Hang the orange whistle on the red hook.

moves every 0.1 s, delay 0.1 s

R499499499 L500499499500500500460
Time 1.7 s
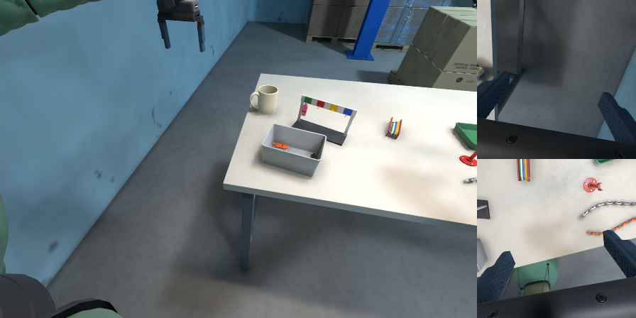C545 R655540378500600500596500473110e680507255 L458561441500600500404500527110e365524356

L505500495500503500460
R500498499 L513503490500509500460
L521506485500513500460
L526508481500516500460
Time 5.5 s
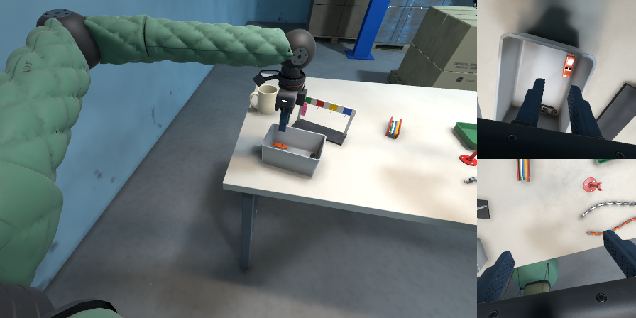C545 R654540378500600500596500473110e679507255 L535600389500600500537500593030e409536380

L498522502500498500500
L498530501500498500500
L499530500e505516503
L499527499
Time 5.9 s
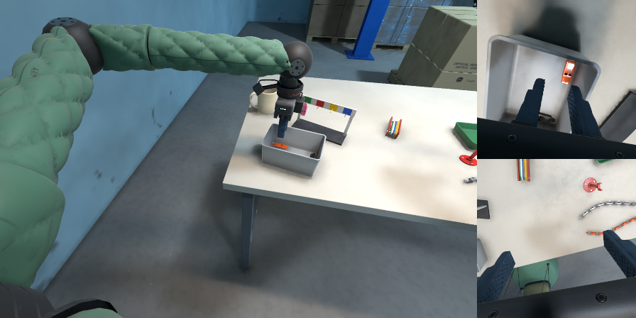C544 R654540378500600500596500473110e679507255 L535608390500600500535500594030e409541380

L499520499
L499511499
hold
hold
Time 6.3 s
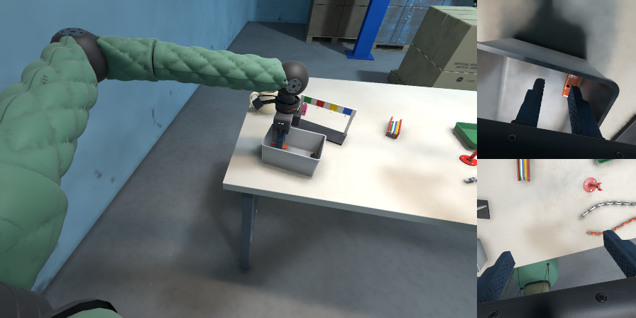C545 R654540378500600500596500473110e679507255 L535618389500600500535500594030e410545381

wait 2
L498507501
L498514502
L498514501
L499508499
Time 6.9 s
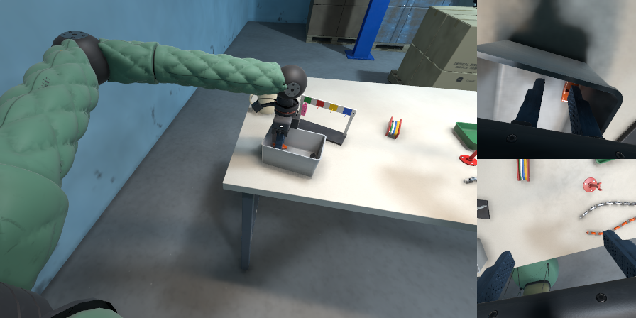C544 R654540378500600500596500473110e679507255 L535621390500600500535500594030e410547381

hold
L500501497
L501501493
L502501490
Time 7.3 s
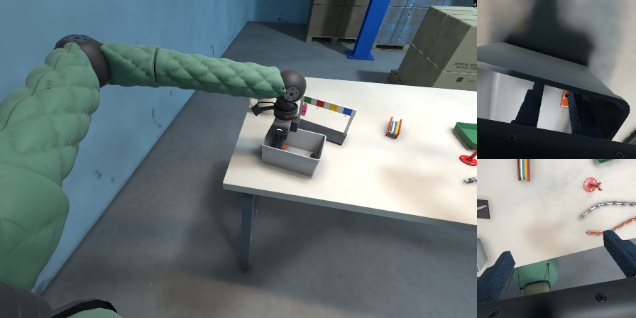C544 R654540378500600500596500473110e679507255 L535623390500600501535499594030e410548381

L503501488
L504501487
L503501489e508500502
L502501492e509502502
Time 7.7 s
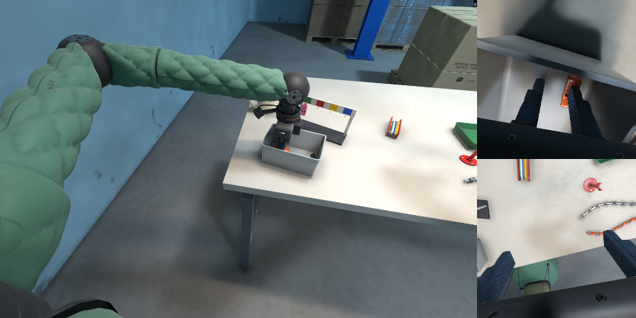C544 R654540378500600500596500473110e679507255 L537623385500600501535499594030e412548381

L501501495e506504501
Re498503508
Le503504501
Re498496507
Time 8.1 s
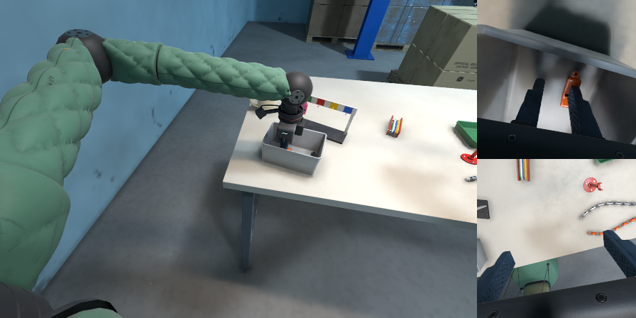C545 R654539378500600500596500473110e679507256 L537622384500600501535499594030e413546382

Le503507501
hold
hold
L498497499
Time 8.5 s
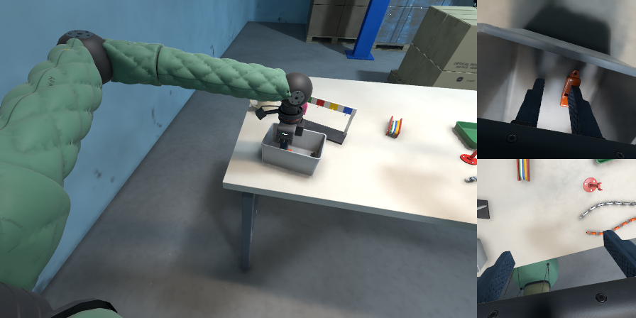C544 R654539378500600500596500473110e679506256 L538622384501600501535499594030e412546382

L499494501
L503493507
L505495512500499500500
L503501509
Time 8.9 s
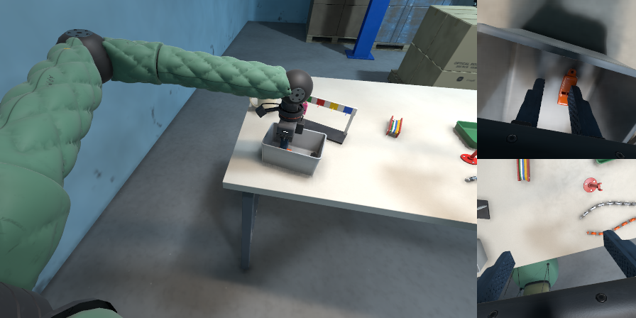C545 R654538378500600500596500473110e679506255 L538621385500600500535500594030e413546381

L501506504
L499507500
L499504499
L499502499
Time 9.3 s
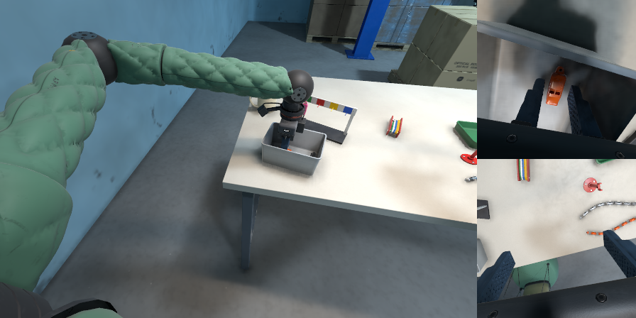C545 R654538378500600500596500473110e679506255 L539623388500600500534500594030e414547382

hold
hold
L499498499500500500470
hold
hold
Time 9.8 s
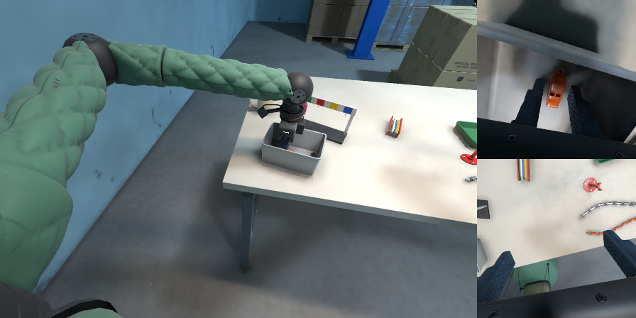C545 R654538378500600500596500473110e679506255 L539624388500600500534500594030e414548382

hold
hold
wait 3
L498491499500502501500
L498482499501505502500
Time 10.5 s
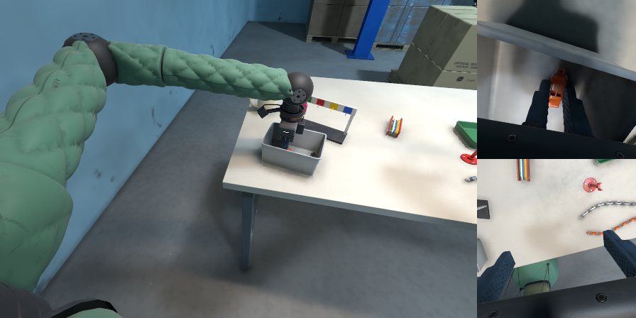C545 R654538378500600500596500473110e679506255 L539624388500600500534500594017e414548382

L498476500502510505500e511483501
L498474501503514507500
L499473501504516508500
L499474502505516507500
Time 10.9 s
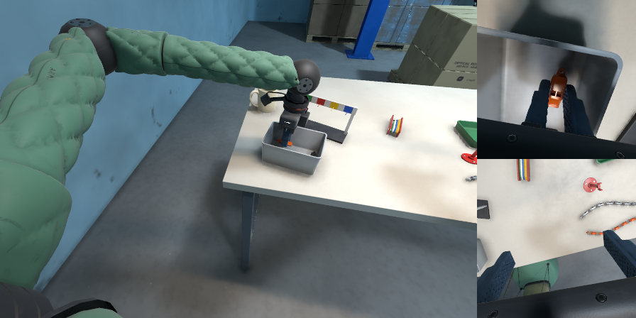C545 R654538378500600500596500473110e679506255 L539614388494600503547500588018e417540382

L500476503505516507500
L501477504505516507500
L504479506506516506500e518482500
L507483507507516506500
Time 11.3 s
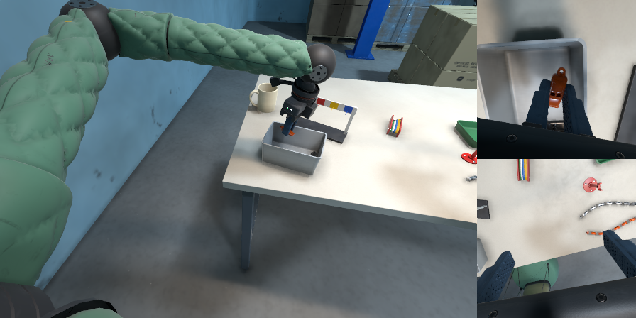C545 R654538378500600500596500473110e679506255 L539604390485598513567500574017e422531381

L510486509507516506500
L512491510507516505500
L513493511507516504500
L512495512508516504500
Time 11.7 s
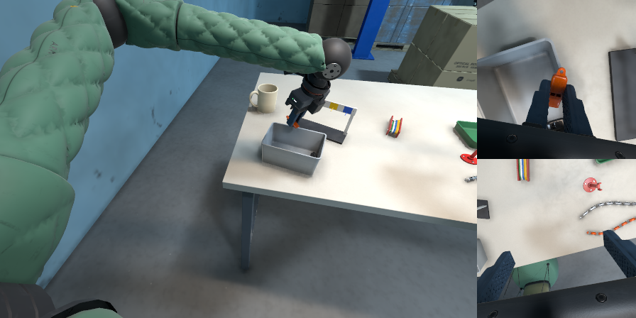C544 R654538378500600500596500473110e679506255 L544599394481595527583500556017e429525381

L512497512508516503500
L512499510508516503500
L511500509508516502500e511497500
L510500509509516502500
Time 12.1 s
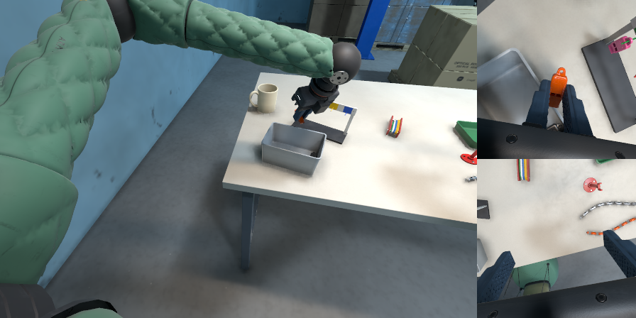C545 R654538378500600500596500473110e679506255 L549598399485590542594500534017e434522381

L510499509509516501500
L509500508509517501500
L508501507509517501500
L508501507508516500500
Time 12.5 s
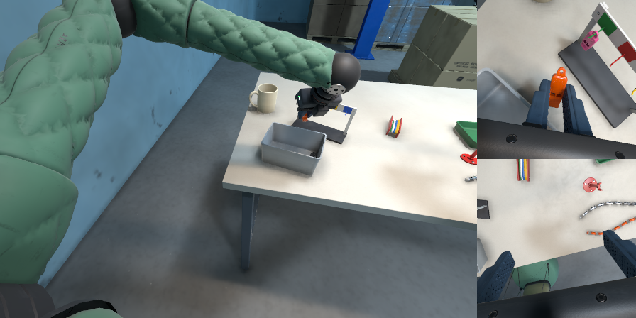C544 R654538378500600500596500473110e679506255 L554599403495583556600500510017e435520380

L508501506508515499500
L507500505508516499500
L506500505509516498500
L505500505509516498500
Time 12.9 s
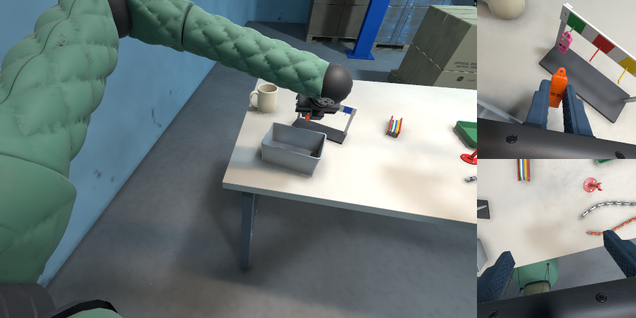C544 R654538378500600500596500473110e679506255 L558600406509575565599500486017e433520380

L505501503508516497500e489507501
L505500503508516497500
L504499502508517496500
L504499501507516496500
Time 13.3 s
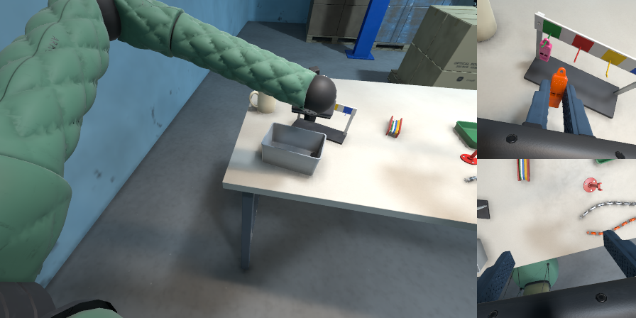C544 R654539378500600500596500473110e679506255 L561601408528566570593500462017e427522380

L503499500506513496500
L502499499505510497500
hold
L499499500501502499500
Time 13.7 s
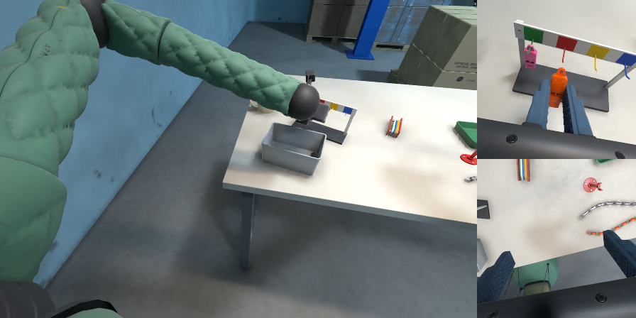C545 R654539378500600500596500473110e679506255 L563601408545558568583500444017e420526380

hold
hold
L499498499
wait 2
L499497500
hold
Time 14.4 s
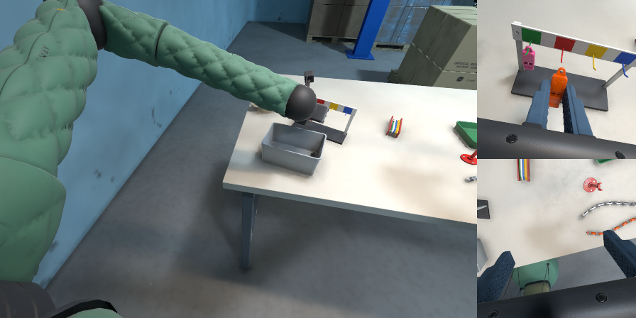C544 R654539378500600500596500473110e679506255 L563601408547557568582500443017e419526380

hold
hold
L503503504
L506506508
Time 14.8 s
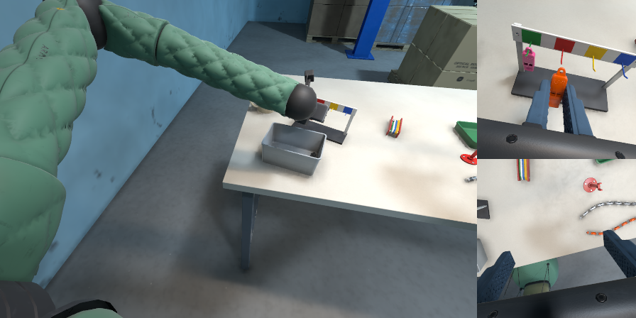C544 R654539378500600500596500473110e679506255 L563601409547557568582500443017e419526380

L506506508
L503503506
L502502504
L501501503
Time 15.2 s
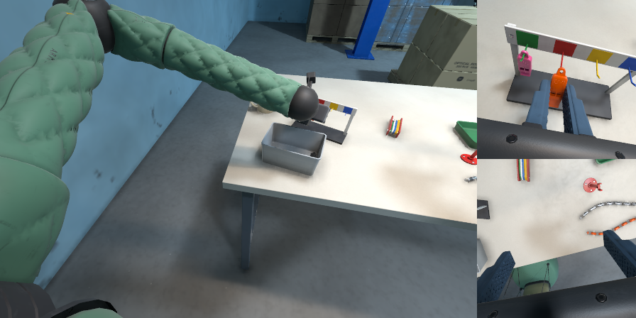C545 R654539378500600500596500473110e679506255 L566604412547557568582500443017e421528381

L501501503501500499500
L501501503503500498500
L502502503504500497500
L502501503505500496500
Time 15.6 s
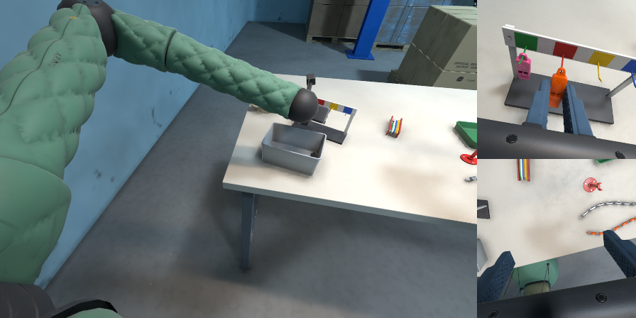C544 R654539378500600500596500473110e679506255 L567605414548554569582500443017e422530381

L502500503505500497500
L501499503503500498500
L501499503
L501498503501500499500
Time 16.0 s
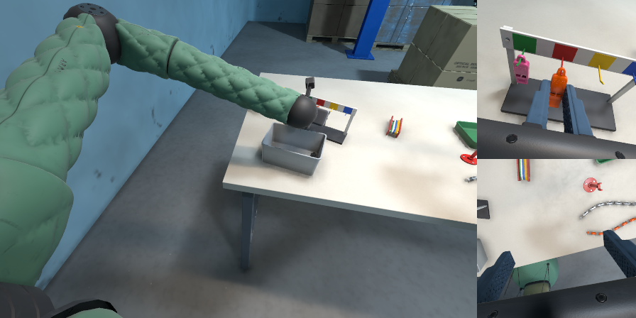C545 R654539378500600500596500473110e679506255 L568606415550549572582500443017e422534382

L501498502
hold
hold
hold
L499498499500500500519
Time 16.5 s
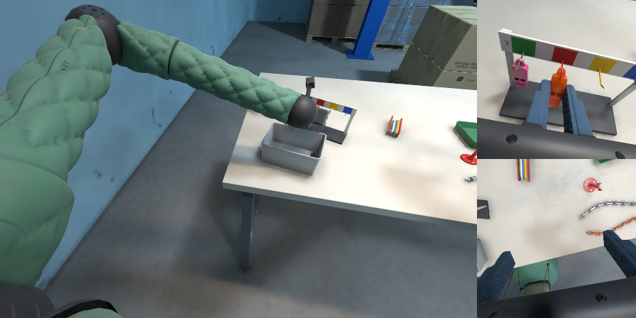C545 R654539378500600500596500473110e679506255 L569606416550548572582500443017e423535382

hold
hold
hold
L497496496
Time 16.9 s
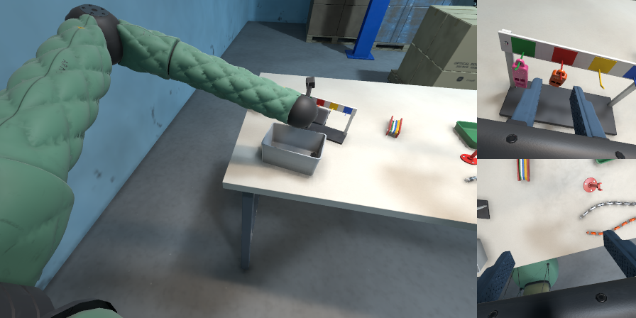C544 R654539378500600500596500473110e679506255 L569606416550548572582500443036e423535382

L494492492
L489484485
L483475478e490483495
L481471473e486480494
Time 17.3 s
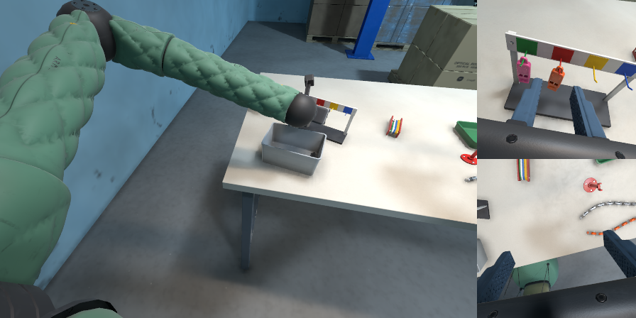C545 R654539378500600500596500473110e679506255 L566601412550548572582500443036e420533381

L481470472
L485478480
L493489491
R499499500
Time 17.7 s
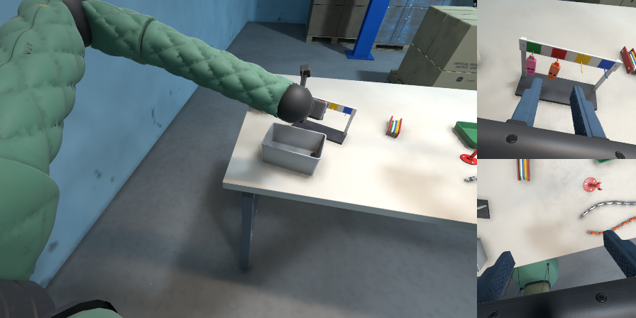C544 R654538378500600500596500473110e679506256 L559591402550548572582500443036e413525379

hold
hold
hold
hold
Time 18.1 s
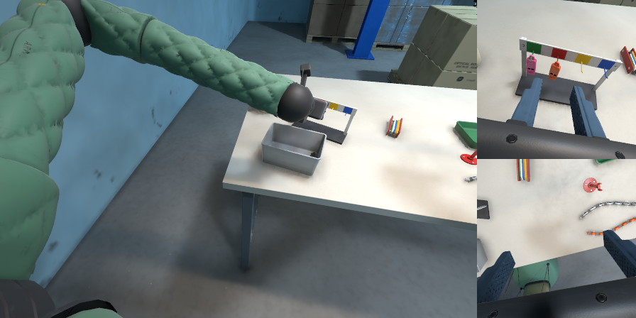C545 R654539378500600500596500473110e679506255 L559591402550548572582500443036e413524378

hold
L499499499
hold
hold
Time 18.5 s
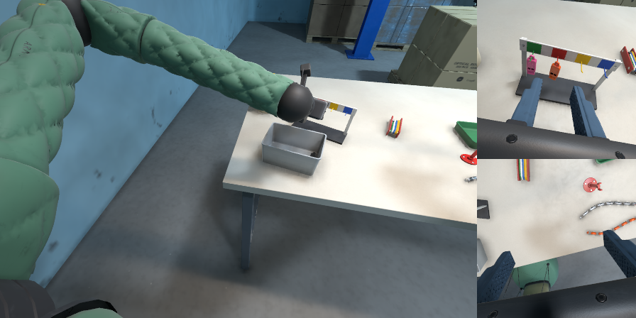C544 R654539378500600500596500473110e679506255 L559591402550548572582500443036e413524378

hold
hold
hold
hold
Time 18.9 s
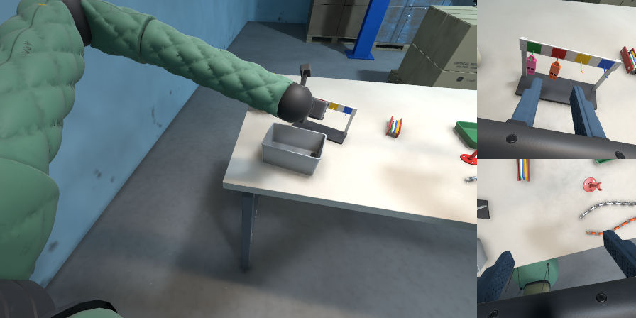C544 R654539378500600500596500473110e679506255 L559591402550548572582500443036e413524378

done
